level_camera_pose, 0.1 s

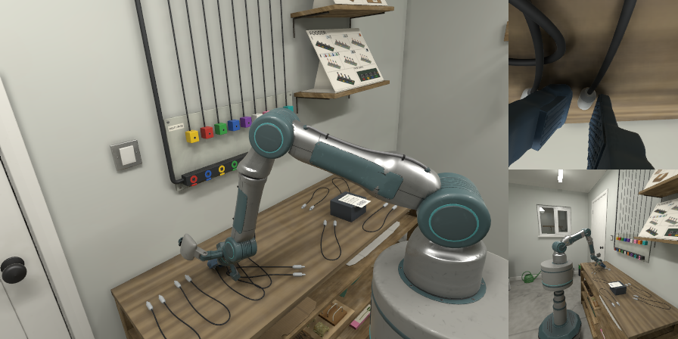R -214 695 934, -50 64 58, -85 -25 -46, 21. Base. Camera 716, -3 35 94, 100 9 0
R447674484450564558415475454021 B500500500

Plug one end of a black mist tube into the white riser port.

R446675484449564558415474454000
